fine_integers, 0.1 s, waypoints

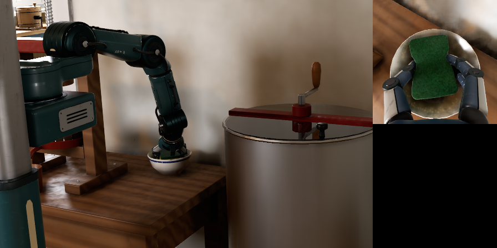R 649 30 55, 58 46 -67, 62 -79 0, 47, tips 0 -35 122, 10 25 123, -10 27 123. Camera -934 -996 626, 83 50 -24, 51 -86 -5
64938,2975,5530,-25065,-8599,-11116,4665,0,-3505,12249,967,2508,12323,-967,2693,12334

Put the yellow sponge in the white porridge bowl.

64935,2977,5477,-25073,-8594,-11103,3077,0,-3006,12240,967,2311,12323,-967,2382,12329
